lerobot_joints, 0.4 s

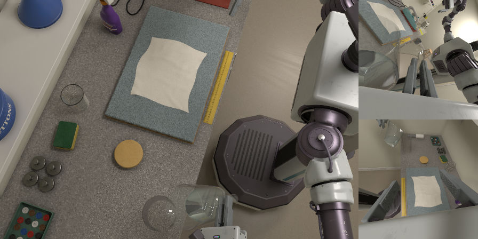R joints 106 54 -57 121 -64 32 -97, 429 -79 1307, 16 79 -60, 95 4 31, 104. L joints 74 114 -72 109 -63 80 -110, 250 388 1182, 15 -95 -26, -72 -29 63, 9. Torso joints 761. Camera 339 498 2045, 10 -30 -95, -95 -31 0
{"right_j1.pos": 105.9, "right_j2.pos": 54.1, "right_j3.pos": -57.1, "right_j4.pos": 120.9, "right_j5.pos": -64.2, "right_j6.pos": 31.7, "right_j7.pos": -96.6, "right_grip.pos": 100, "left_j1.pos": 74.4, "left_j2.pos": 114.1, "left_j3.pos": -72.3, "left_j4.pos": 109.0, "left_j5.pos": -63.0, "left_j6.pos": 80.5, "left_j7.pos": -110.3, "left_grip.pos": 9, "t1.pos": 761.1}

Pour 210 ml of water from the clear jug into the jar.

{"right_j1.pos": 105.9, "right_j2.pos": 54.1, "right_j3.pos": -57.1, "right_j4.pos": 120.9, "right_j5.pos": -64.2, "right_j6.pos": 31.7, "right_j7.pos": -96.7, "right_grip.pos": 100, "left_j1.pos": 76.2, "left_j2.pos": 113.2, "left_j3.pos": -72.4, "left_j4.pos": 108.3, "left_j5.pos": -63.3, "left_j6.pos": 80.4, "left_j7.pos": -106.0, "left_grip.pos": 0, "t1.pos": 761.2}
